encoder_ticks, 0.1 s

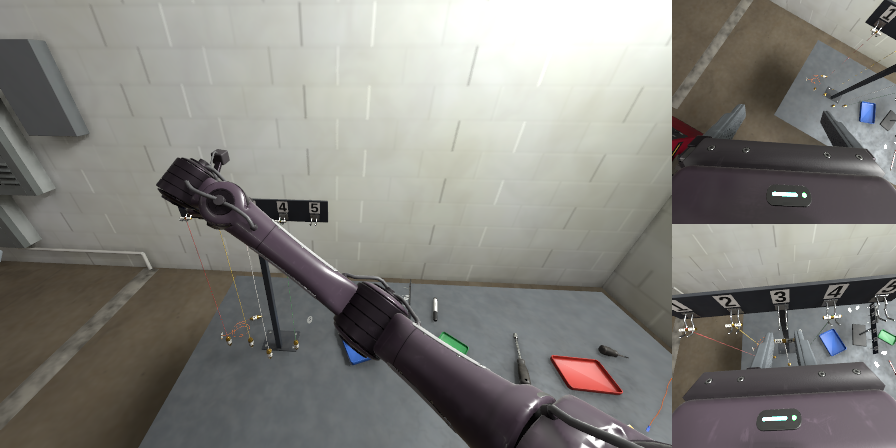R joints 69 -6 -39 65 -8 -101 63, 713 -15 652, 63 -30 -72, -43 -90 0, 29. L joints 153 57 -125 94 -80 15 123, 562 361 744, 54 0 -84, 1 -100 0, 110. Torso joints 943. Base. Head -22 31. Camera 141 -31 957, 79 -32 -52, -37 -93 0
2834,1976,1606,2787,1960,896,2765,29,3790,2701,630,3120,1135,2216,3453,110,943,0,0,2048,1798,2401

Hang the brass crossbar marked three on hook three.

2842,1975,1609,2767,1960,911,2761,20,3791,2702,630,3120,1134,2216,3453,110,943,0,0,2048,1799,2401
